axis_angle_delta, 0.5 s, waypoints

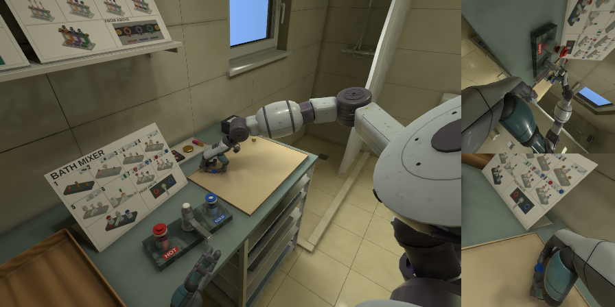R 882 -206 808, 0 0 -100, 82 57 -1, 9, tips 24 36 133, 27 76 135, 8 55 86. L 503 179 972, 7 -85 52, -45 44 78, 119, tips 21 14 152, 30 -130 154, 6 -130 154. Base. Camera 236 388 1504, 56 -61 -56, -75 -67 -1

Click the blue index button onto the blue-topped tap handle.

right position: -1.6 1.7 5.1; gripper: 0.6; thumb: 0.0 0.2 -0.1; index: 0.0 -0.1 -0.1; middle: 0.0 0.0 -0.1
left position: 0.0 0.0 0.0; thumb: 0.0 0.0 0.0
base: 0.0 0.0 0.0
